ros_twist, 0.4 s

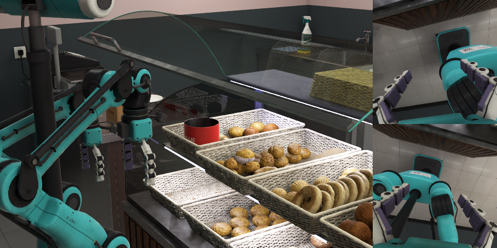R 169 -109 187, 0 0 -100, 0 -100 0, 116. L 170 260 71, 0 0 -100, 0 -100 0, 116. Camera -374 -1355 725, 46 84 -28, 87 -49 -2

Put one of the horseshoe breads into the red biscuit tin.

right_twist: {linear: {x: 0.000, y: -0.001, z: -0.050}, angular: {x: 0.00, y: 0.00, z: 0.00}}
right_gripper: {position: 0.116}
left_twist: {linear: {x: -0.001, y: 0.002, z: -0.051}, angular: {x: 0.00, y: 0.00, z: 0.00}}
left_gripper: {position: 0.116}
